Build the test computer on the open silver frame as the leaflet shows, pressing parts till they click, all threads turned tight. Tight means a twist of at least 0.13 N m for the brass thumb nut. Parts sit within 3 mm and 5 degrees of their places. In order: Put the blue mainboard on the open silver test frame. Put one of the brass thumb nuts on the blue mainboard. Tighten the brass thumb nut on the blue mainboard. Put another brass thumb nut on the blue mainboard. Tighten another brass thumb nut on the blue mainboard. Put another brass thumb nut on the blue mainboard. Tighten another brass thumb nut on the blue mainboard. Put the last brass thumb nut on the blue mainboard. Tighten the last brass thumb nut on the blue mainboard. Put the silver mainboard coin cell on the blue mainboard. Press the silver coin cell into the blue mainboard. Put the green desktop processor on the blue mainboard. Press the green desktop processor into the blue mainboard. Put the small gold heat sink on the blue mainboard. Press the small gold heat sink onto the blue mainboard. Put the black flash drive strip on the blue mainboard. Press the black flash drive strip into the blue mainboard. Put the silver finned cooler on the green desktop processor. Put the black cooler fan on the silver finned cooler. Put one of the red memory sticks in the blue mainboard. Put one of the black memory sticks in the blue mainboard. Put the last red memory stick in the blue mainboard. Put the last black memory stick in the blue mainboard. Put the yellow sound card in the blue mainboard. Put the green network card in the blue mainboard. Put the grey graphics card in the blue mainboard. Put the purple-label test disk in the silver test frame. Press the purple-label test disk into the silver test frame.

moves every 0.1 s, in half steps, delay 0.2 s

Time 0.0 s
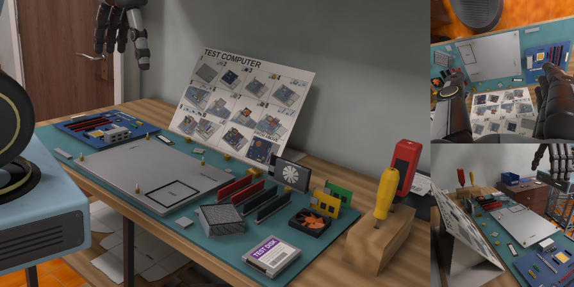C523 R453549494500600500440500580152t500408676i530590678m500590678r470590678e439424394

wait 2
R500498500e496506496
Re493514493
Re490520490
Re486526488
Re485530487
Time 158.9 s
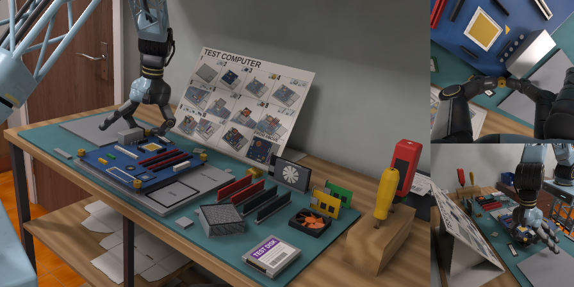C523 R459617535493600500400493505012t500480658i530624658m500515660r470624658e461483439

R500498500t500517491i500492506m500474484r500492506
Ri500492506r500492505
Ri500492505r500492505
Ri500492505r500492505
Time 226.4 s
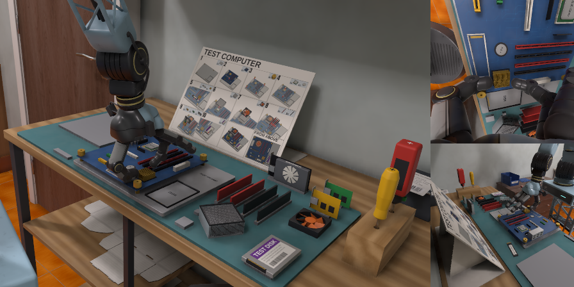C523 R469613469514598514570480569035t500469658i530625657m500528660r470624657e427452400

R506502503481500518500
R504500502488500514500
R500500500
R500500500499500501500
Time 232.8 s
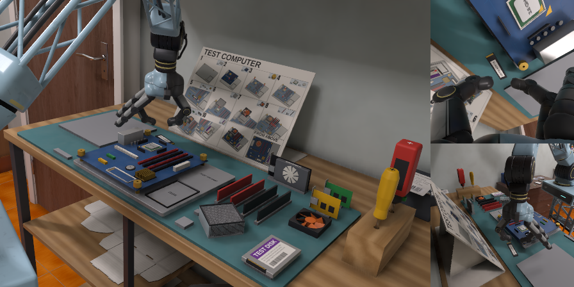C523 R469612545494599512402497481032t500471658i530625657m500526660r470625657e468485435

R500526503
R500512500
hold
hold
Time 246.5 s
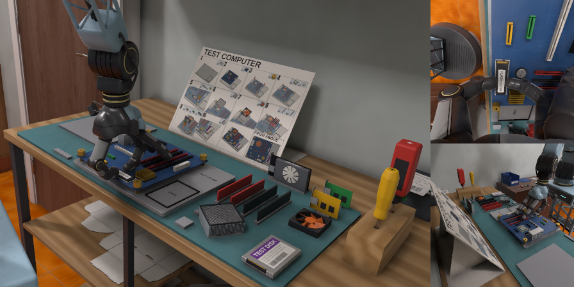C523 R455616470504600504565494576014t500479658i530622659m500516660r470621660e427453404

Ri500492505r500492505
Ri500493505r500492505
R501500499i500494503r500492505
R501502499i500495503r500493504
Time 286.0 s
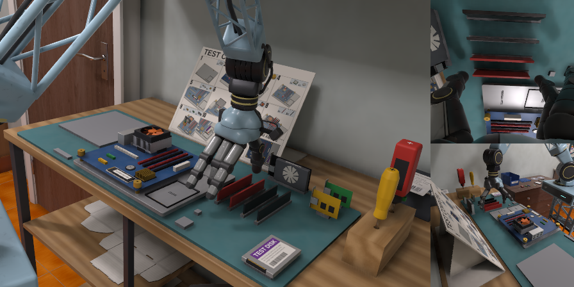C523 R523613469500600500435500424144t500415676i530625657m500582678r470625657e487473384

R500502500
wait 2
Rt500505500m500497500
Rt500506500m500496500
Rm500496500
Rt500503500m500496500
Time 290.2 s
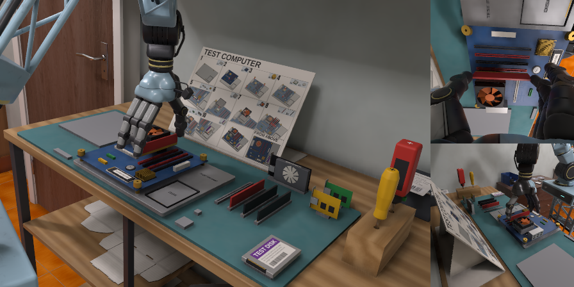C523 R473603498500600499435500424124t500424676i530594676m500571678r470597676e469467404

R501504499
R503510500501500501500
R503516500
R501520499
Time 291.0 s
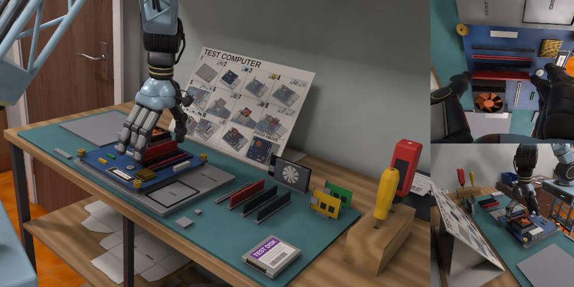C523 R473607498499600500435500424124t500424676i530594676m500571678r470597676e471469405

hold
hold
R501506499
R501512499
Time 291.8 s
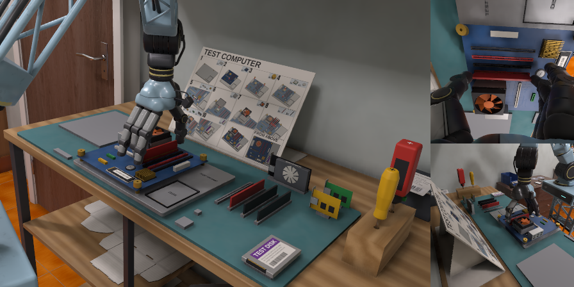C523 R473608498500600500435500424124t500425676i530594676m500572678r470597676e472469406

hold
hold
R501514499
R501508499
R500502497
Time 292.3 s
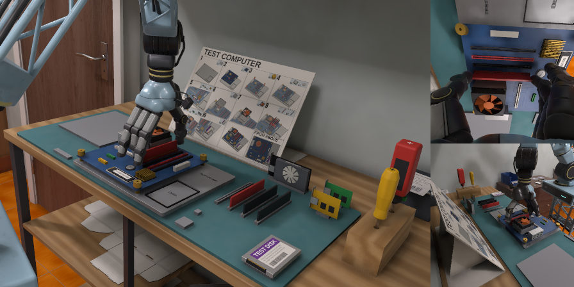C523 R473609498500600500435500424124t500425676i530594676m500572678r470597676e472469406

R500498497
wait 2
Rt500526502m500460499r500499500
R500498500t500509501m500486501
Rt500499500m500500501r500501500
Rm500501500r500501500
Rt500499500
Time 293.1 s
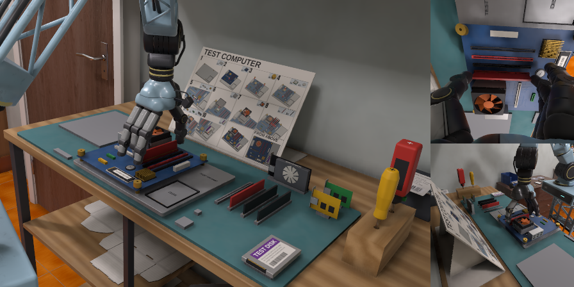C523 R473608498499600500435500424125t500424676i530594676m500572678r470596676e472469406

Rm500500501
Rt500498501m500502501
Rt500494501i500510495m500507500r500509495
Rt500493500i500517491r500515491
Rt500496499i500517491r500520487
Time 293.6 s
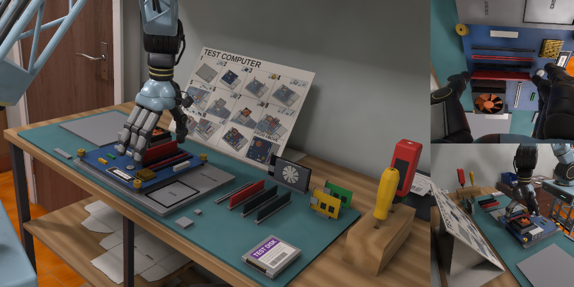C523 R473608498499600500435500424132t500421676i530594676m500576679r470598676e471469406

Rt500499500i500516489r500517487
Ri500514490r500512490
Ri500511491r500508494
R501498499t500501500i500507494
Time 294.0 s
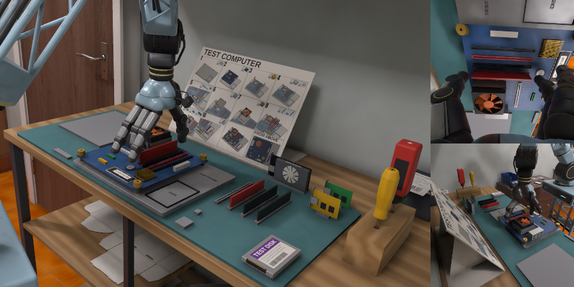C523 R473608498499600500435500424142t500416676i530614665m500581678r470618662e471469406

Ri500503497
Rr500501499
hold
hold
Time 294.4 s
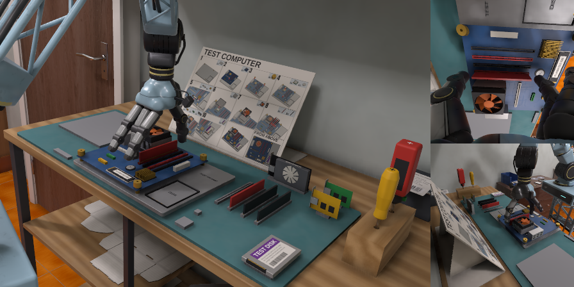C523 R473608498499600500435500424141t500417676i530624657m500581678r470624657e471469405

R500490500
R503482497t500499500m500501500
R519482488
R537490476
R562498461t500499500
R581504448
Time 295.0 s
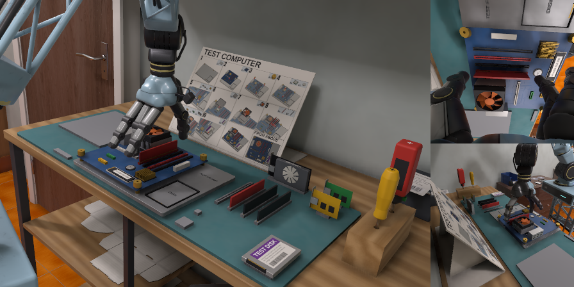C523 R475605497500600500435500424143t500416676i530624657m500582678r470625657e471468403

R595504440
R601504438499500499500
R602504436e519502459
R602506436e522504460
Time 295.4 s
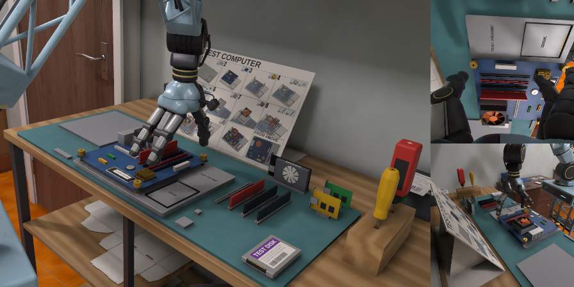C523 R491605487499600500435500424144t500415676i530624657m500582678r470625657e475467395

R602506436e527508458
R601506435e528510460
R596506439
R588504444
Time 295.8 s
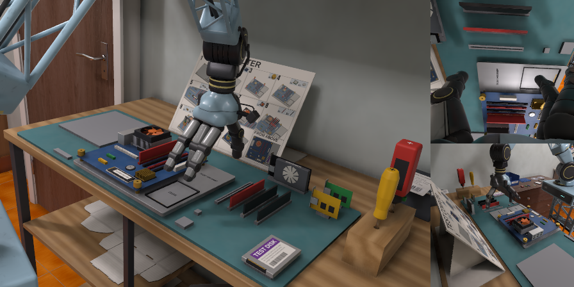C523 R513606473499600500436500424144t500415676i530624657m500582678r470625657e481469385

R572504454e535520458
R556502463e535520461
R537502476e520512475
R522500488
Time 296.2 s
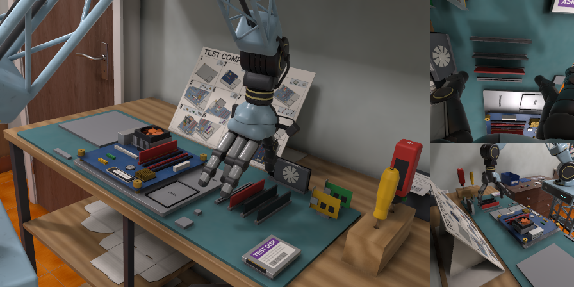C523 R532607461499600500436499424144t500415676i530624657m500582678r470625657e488472377

R510500496
hold
hold
hold
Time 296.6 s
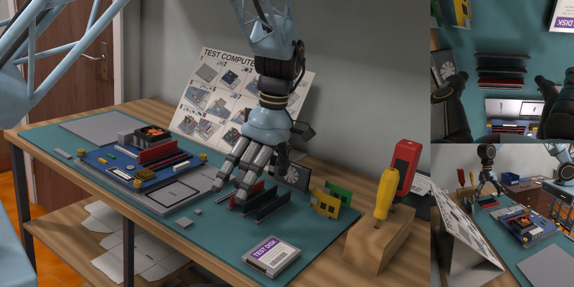C523 R537607457500600500435500424144t500415676i530624657m500582678r470625657e491474373

R499508499e507506496
R500518497501498499500e517514489
R501528499e526520487
R501532499e526520495
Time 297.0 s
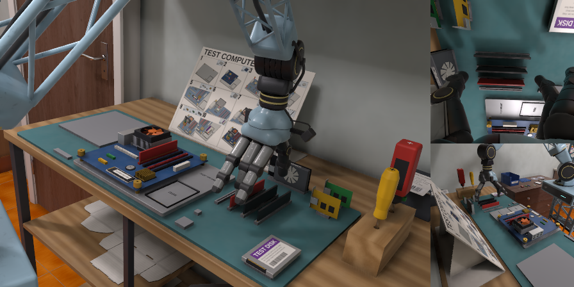C523 R537608457500600500435500424144t500415676i530624657m500582678r470625657e491475373

R501526501
R499516501
hold
R500502500
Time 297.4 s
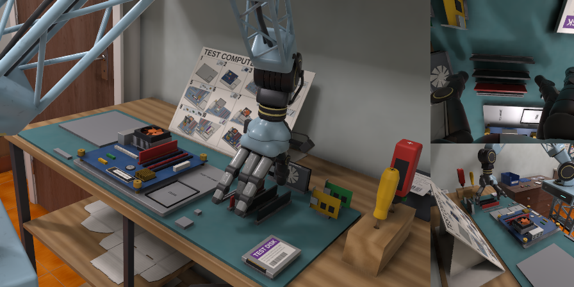C523 R538614457500600500436500423144t500415676i530624657m500582678r470625657e496478371

hold
hold
Rt500502500m500499500
Rt500506500m500496500
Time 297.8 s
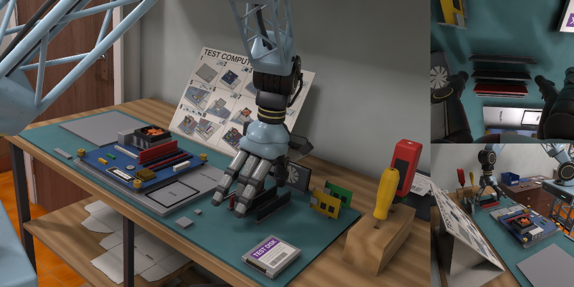C523 R538615457500600500436500423144t500415676i530624657m500582678r470625657e496479372

Rt500505500
Rt500504500m500496500
Rm500496500
Rt500502500m500496500
Rt500502500m500496500
Rt500503500m500496500
Rt500499500m500501500
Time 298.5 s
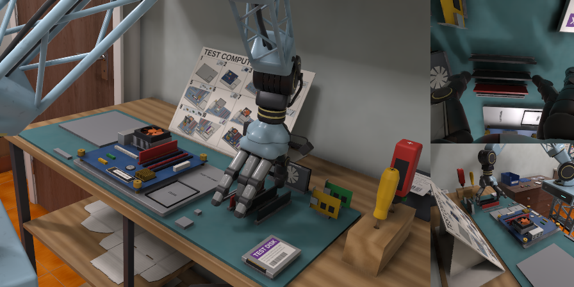C523 R538615457500600500436500423130t500421676i530624657m500575678r470625657e496479372

Rt500510502i500498502m500483502r500497503
Rt500523503i500494505m500463501r500493506
Rt500534502i500493506m500448497r500493506
Ri500492506r500492506
Rt500535501i500492506m500448496r500492506
Ri500492506r500492506
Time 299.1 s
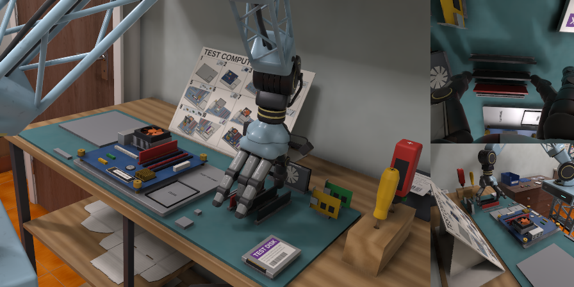C523 R538615457500600500436500423125t500423677i530619661m500571679r470620661e496479372

Ri500492505r500492505
Ri500492505r500492505
R499498499i500492505r500492505
R499488499i500492505r500492505
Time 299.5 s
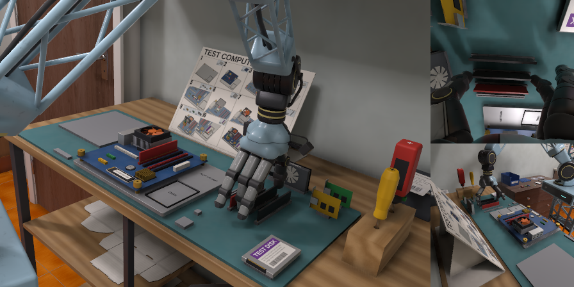C523 R538615457500600500436501423124t500424677i530610668m500571679r470611668e496479372

R500474500i500492504r500492504
R499460501
R493456504i500495502r500496502
R477460514i500496502r500496502
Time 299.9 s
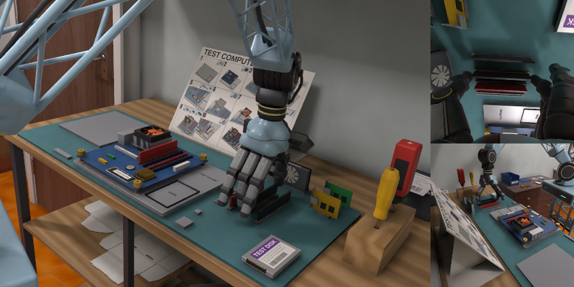C523 R538612457501600500436501423124t500424677i530601674m500571679r470601674e495477371

R458468526
R435480542
R415488553
R402494560
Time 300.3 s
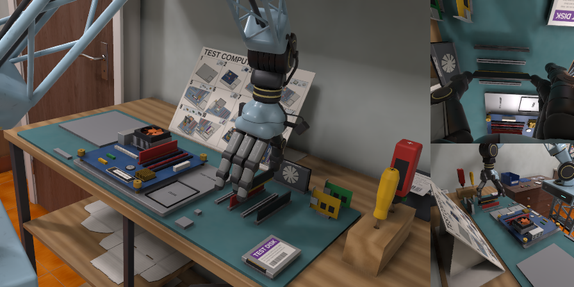C523 R533604460500600501436501423124t500425677i530595676m500572679r470596676e490473371

R399494562
R401494561500500503500
R401492561
R401492561
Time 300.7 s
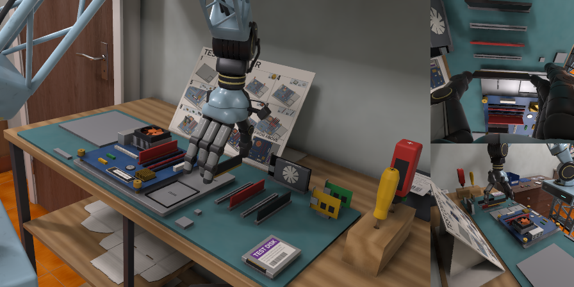C523 R513602472501600500436501423124t500424677i530594677m500571679r470595677e484469380

R401494561
R409494556
R421496547499502501500
R438500537
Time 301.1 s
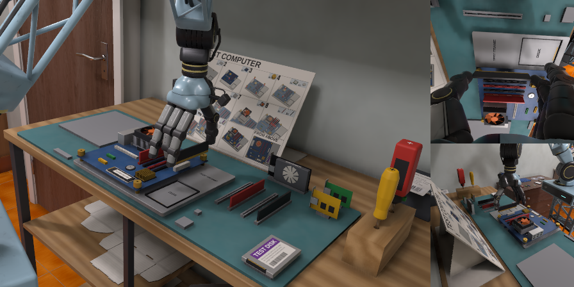C523 R492601486500600500436500423124t500424677i530594677m500571679r470595677e478468390

R455506529501500501500
R476510515
R490514507
R499510501
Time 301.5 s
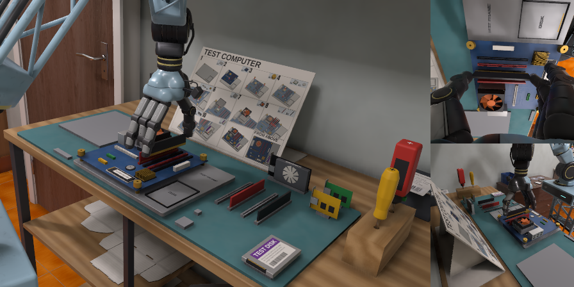C523 R478601495500600499435499424124t500424677i530594677m500572679r470595677e475468398

R500504500
hold
hold
R500504500
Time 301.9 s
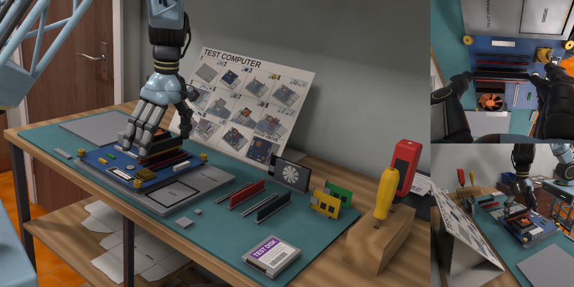C523 R477603495500600500435500424124t500424677i530594677m500571679r470595677e476469399

R499510499
R499518499
R500520500
R500516500
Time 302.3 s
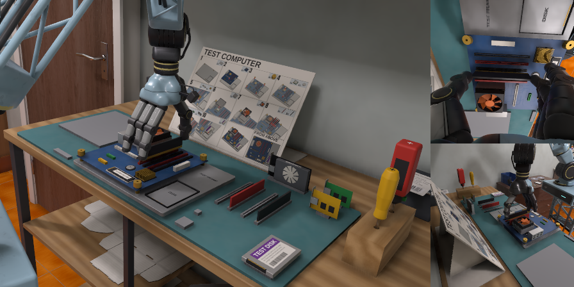C523 R476604495499600500435500424124t500424677i530594677m500572679r470595677e476469400

R500510500
R500506500
hold
R500504497501500499500
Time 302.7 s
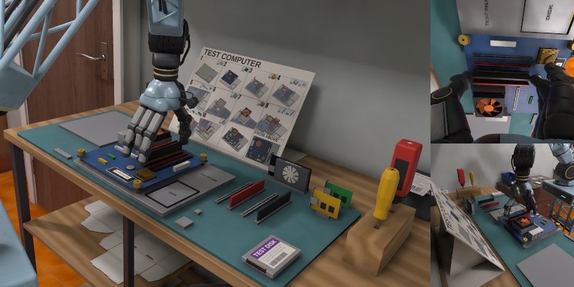C523 R476607495499600500435500424124t500424676i530594677m500571679r470595677e477471401

hold
hold
R500500500
R500500500
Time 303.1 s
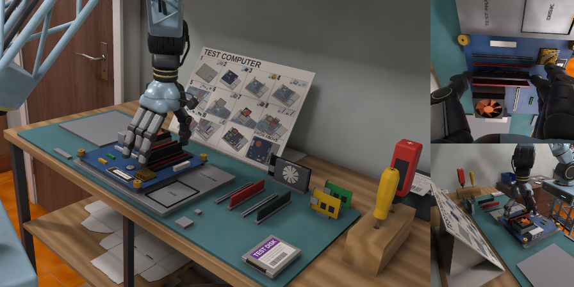C523 R476608495500600500435500424124t500424676i530594677m500571679r470595677e477471401

R500506500
R500510500
R500514500
R501518499
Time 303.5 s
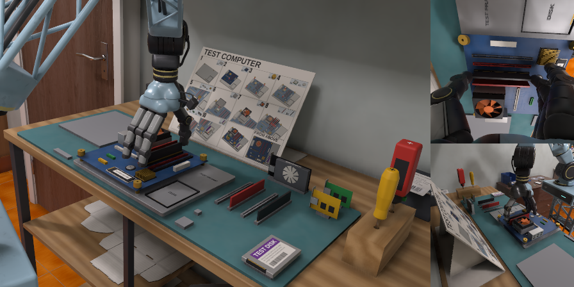C523 R476608495500600500435500424124t500424676i530594677m500572679r470595677e477471401

R501520499
hold
hold
hold
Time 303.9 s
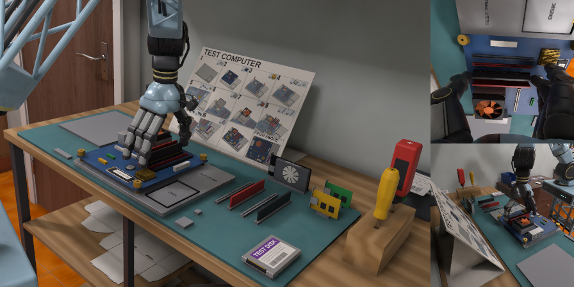C523 R476609496500600501435501424124t500425676i530594677m500572678r470595677e477471402

R499512499
R499508499
R499502499
R501498499
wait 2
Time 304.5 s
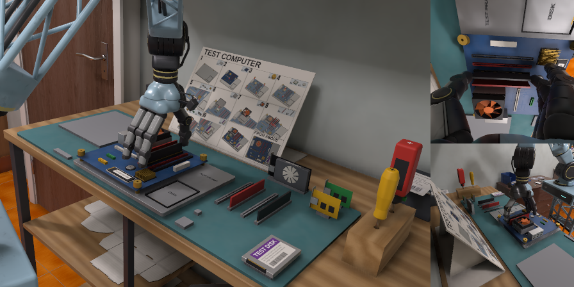C523 R476608495500600500435500424124t500424676i530594677m500571679r470595677e477471401

R499500499
hold
R500500500t500517502m500473501
R500498500t500501500m500500501
Rt500499500m500501500
hold
Rt500500501m500499500
